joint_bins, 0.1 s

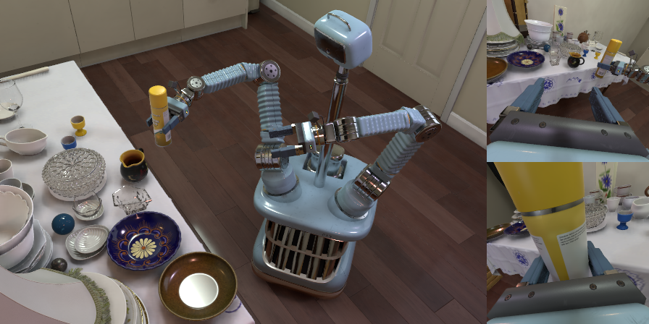R joints 1 -42 -37 114 27 25 110, 305 -576 854, 96 -23 -18, -24 -97 0, 65. L joints -17 -1 31 101 32 29 133, 368 -133 961, 34 -90 -26, -93 -36 0, 85. Torso joints 184. Camera 1410 99 1855, -70 -22 -68, -33 94 4

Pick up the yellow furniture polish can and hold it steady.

125 127 132 134 130 130 126 148 123 135 130 123 112 124 143 231 128
